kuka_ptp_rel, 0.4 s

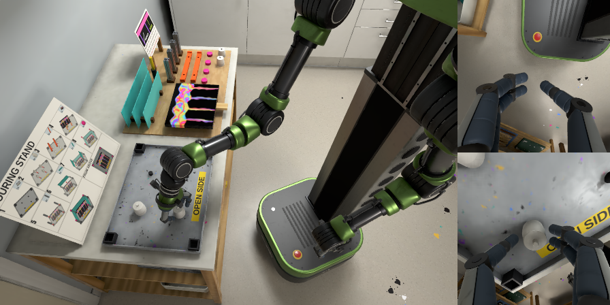R joints -16 23 80 10 -70 163, 626 -47 840, -7 -5 -100, -84 -54 9, 49, tips 0 -33 145, 12 32 147, -12 33 147. L joints 1 -31 94 -1 -100 -1, 147 224 602, 5 0 -100, -100 0 -5, 20, tips 0 19 145, 12 -18 146, -12 -18 146. Torso joints 617. Base. Camera 597 399 1748, -20 -54 -82, -93 37 -2

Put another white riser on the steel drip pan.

R: PTP_REL {A1 0.46, A2 0.05, A3 5.04, A4 -0.01, A5 -5.09, A6 0.45}
L: GRIP(19.9)
